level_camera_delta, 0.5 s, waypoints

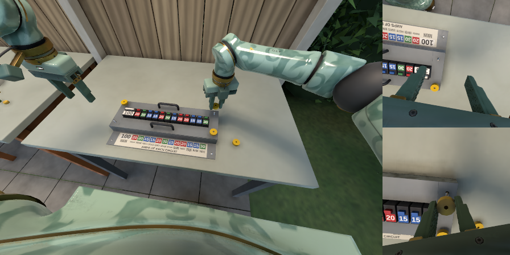R 101 389 368, 0 100 1, 98 0 18, 29. L -353 280 306, 0 100 -1, -97 0 22, 66. Base. Head 9 56. Camera 491, 0 83 55, 100 0 0

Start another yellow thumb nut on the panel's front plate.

R501506499500500500487 L500500500 B500500500 E499500
